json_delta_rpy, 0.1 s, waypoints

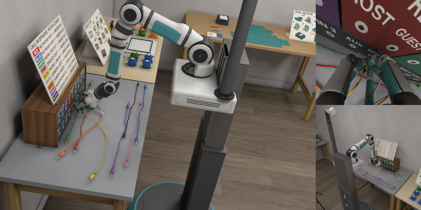R 639 -39 68, 69 -6 -72, -31 -93 -21, 7, tips 0 -11 143, 10 -4 142, 5 7 141, -4 15 145, -12 -9 144. Camera 221 1493 1169, 0 -84 -55, -99 -8 13

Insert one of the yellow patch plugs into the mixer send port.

{"arm": {"position": {"x": -0.2, "y": -0.1, "z": -0.2}, "rotation": {"roll": -0.2, "pitch": -0.1, "yaw": 0.1}, "grip": 0.24, "thumb": {"thumb_x": 0.0, "thumb_y": -16.0, "thumb_z": 3.0}, "index": {"index_x": 15.5, "index_y": -4.8, "index_z": 4.3}, "middle": {"middle_x": 11.3, "middle_y": 15.6, "middle_z": 5.8}, "ring": {"ring_x": -11.0, "ring_y": 10.0, "ring_z": 2.0}, "little": {"little_x": -16.0, "little_y": -1.0, "little_z": 3.0}}}
